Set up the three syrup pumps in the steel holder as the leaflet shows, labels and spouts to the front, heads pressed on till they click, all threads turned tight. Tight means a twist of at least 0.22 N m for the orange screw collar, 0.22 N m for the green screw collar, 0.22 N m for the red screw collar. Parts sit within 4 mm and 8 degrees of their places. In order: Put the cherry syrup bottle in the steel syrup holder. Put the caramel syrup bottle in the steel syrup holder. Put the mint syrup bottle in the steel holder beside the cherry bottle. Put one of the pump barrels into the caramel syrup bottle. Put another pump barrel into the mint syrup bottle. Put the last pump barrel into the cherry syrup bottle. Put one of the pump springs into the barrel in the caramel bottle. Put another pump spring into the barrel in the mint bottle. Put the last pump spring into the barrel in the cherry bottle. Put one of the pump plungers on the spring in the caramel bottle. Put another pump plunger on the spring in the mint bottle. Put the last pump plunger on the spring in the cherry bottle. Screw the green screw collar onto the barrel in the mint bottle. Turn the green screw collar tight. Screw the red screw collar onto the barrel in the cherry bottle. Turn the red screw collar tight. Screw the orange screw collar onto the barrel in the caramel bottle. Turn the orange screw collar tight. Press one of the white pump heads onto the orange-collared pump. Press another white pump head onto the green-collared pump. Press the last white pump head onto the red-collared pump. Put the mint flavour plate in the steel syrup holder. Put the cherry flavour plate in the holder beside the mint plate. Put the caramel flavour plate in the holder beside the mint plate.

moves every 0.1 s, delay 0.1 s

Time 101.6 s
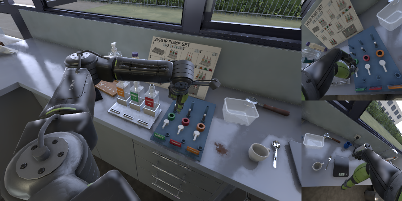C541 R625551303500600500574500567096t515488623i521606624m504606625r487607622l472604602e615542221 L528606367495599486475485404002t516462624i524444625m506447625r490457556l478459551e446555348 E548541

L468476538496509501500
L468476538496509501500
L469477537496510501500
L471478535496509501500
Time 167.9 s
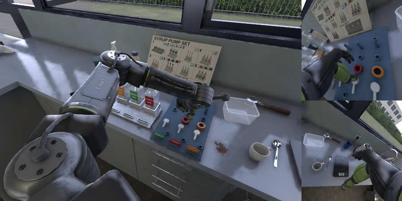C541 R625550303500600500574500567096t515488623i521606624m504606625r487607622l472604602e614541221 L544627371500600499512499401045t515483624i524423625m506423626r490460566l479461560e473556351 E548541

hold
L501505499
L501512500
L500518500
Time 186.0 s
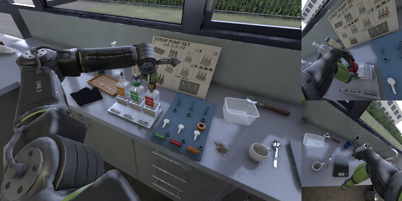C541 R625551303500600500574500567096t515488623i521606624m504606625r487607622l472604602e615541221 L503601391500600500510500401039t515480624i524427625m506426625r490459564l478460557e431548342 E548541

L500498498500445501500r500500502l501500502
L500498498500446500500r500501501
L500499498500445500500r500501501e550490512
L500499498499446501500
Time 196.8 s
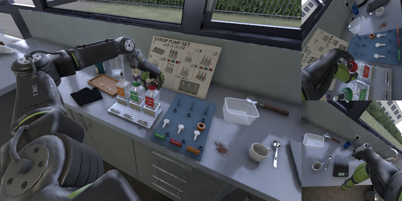C541 R625551303500600500574500567096t515488623i521606624m504606625r487607622l472604602e615541221 L503602392499600499405499468039t515480624i524425625m506426626r490459566l479461559e422553337 E548541

L499498498501460500500
L499498497501459500500
L500498498500458500500
L500498499500456500500
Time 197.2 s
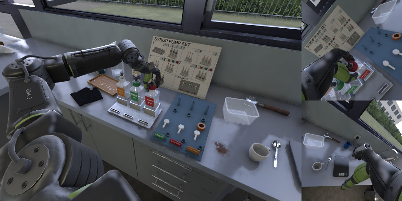C541 R625551303500600500574500567096t515488623i521606624m504606625r487607622l472604602e615541221 L502602391500600499440499420039t515480624i524426626m506426626r490459566l479461559e420554335 E548541

Re499500500 L501499499500454500500e519487513
L501499498500451501500
L500496499501449501500
L500499497500447501500
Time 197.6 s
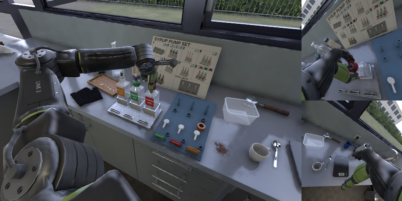C541 R625551303500600500574500567096t515488623i521606624m504606625r487607622l472604602e615541221 L502602391500600500507500400039t515480624i524426626m506426626r490459566l479461559e430548341 E548541

L500498498500445501500e549481519
L500498498500446501500
L500498498500445501500
L500499497499445501500e549495510
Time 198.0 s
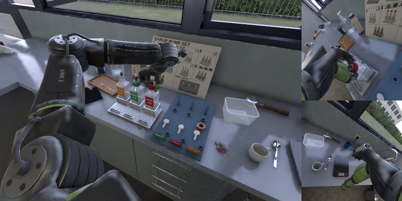C541 R625551303500600500574500567096t515488623i521606624m504606625r487607622l472604602e615541221 L502602391500600500577500436039t515480624i524426626m506426626r490459566l479461559e450542348 E548541

L501499497499446501500
L501498498500456500500t500495500i500506500m500506500e537498504
L500498498500474500500
L499497498500488500500t500495500i500506500m500506500
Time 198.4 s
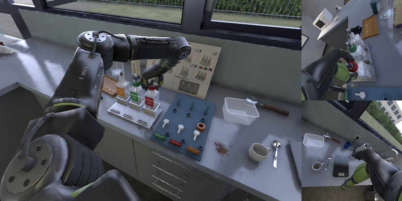C541 R625551303500600500574500567096t515488623i521606624m504606625r487607622l472604602e614541221 L502602391500600500600500493033t515478624i524430626m506430626r490459566l479461559e463541350 E548541

Lt500494499i499503499m500503499
Lt502480494i498509497m499509496r500500498l500500498
Lt504467488i498515495m499515493r500500497
Lt504467488i498516495l501500497
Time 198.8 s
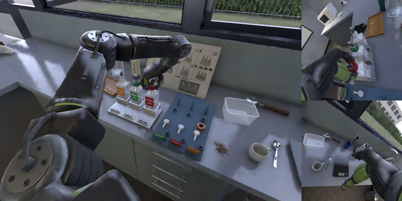C541 R625551303500600500574500567096t515488623i521606624m504606625r487607622l472604602e615541221 L502602391500600500600500496029t515475624i524431625m506432625r490459564l478461558e464541350 E548541

Lt503476493i498513497m500511496r500500497
Lr500500497l501499498
L500498498500504500500l500500498
L500498498500512500500r500500497l500500498
L499498499500525500500
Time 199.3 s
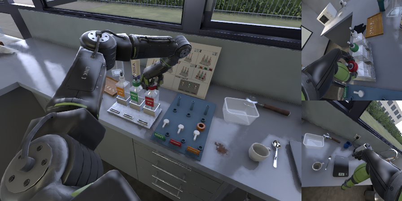C541 R625551303500600500574500567096t515488623i521606624m504606625r487607622l472604602e615541221 L503602391500600499600500491029t515475624i523431625m506432625r490460561l479460555e463541350 E548541

L499499499500541500500r500499497l500499498
L499499498500551500500e463498494
L499498498500555500500t501474492i499514496m500512496l500499498
L499498499500555500500t501470490i498516495m500513495r499499498
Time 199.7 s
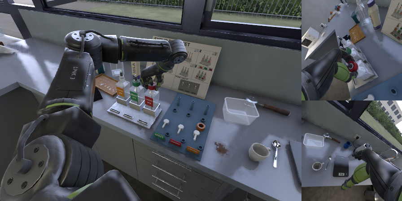C541 R625551303500600500574500567096t515488623i521606624m504606625r487607622l472604602e615541221 L502602391499600499575500434029t516475624i523430625m506432625r490459558l479459553e447541347 E548541

L499499499500555499500t502467488i498518495m500515494l500499499
L500499499500556499500t502466486i498519494m500516493l500499499
L500499499500556500500r500499499
L500498499500553500500t501466487
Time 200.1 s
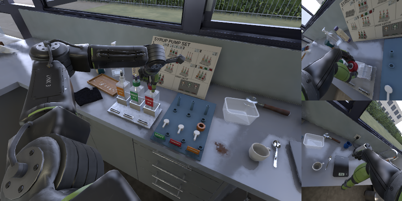C541 R625551303500600500574500567096t515488623i521606624m504606625r487607622l472604602e615541221 L502602391499600499502499400028t516475624i525431625m506432625r490458556l478458551e428549340 E548541

L500498500500548499500
L500498500500545498500t501468487i496518494m500515494
L500498500500543499500t502469489i496517495m500514495
L500498500499542499500t502471489i497516495m500513495
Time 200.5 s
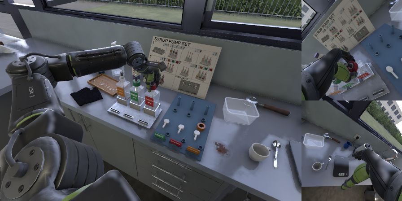C541 R625551303500600500574500567096t515488623i521606624m504606625r487607622l472604602e615541221 L503602391499600500436499423028t515475624i525431625m506432625r490457556l478458551e420554335 E548541

L500498499499541499500t502472490i498515496
L500498499500541499500
L500498499500538500500t501479494i498511497m500509497
L500498499500524499500t500493498i499504499m500503499
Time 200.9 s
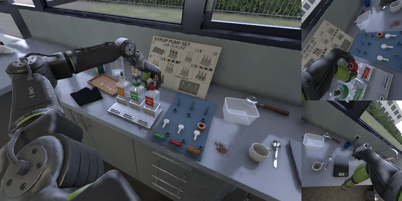C541 R625551303500600500574500567096t515488623i521606624m504606625r487607622l472604602e615541221 L503602392499600500404499473029t515475624i525431625m506432625r490457556l478458551e424552338 E548541

Lt500501500i500499500m500499500
L500498498501497500500t500503500i500497500m500497500
L499498498500489500500t500504500i500495500m500495500
L499498498500476500500t500505500i499495500m500495500r500500503l500502504
